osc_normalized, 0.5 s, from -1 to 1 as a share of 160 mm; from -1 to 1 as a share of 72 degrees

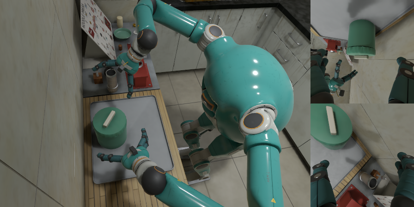R 560 -84 214, 59 6 -80, 69 -57 46, 126, tips 0 -87 138, 12 86 139, -12 86 139. L 548 165 160, 30 -79 -54, 94 35 0, 126, tips 0 89 137, 12 -88 138, -12 -88 138. Base. Camera 557 506 869, -18 -57 -80, -98 20 8

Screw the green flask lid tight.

[-0.045, -0.183, 0.021, -0.048, -0.113, 0.073, -1.00, 0.000, 0.000, 0.000, 0.000, 0.000, 0.000, 0.000, 0.000, 0.000, -0.037, 0.097, 0.152, 0.079, 0.028, 0.008, -1.00, 0.000, 0.000, 0.000, 0.000, 0.000, 0.000, 0.000, 0.000, 0.000, 0.000, 0.000, 0.000]
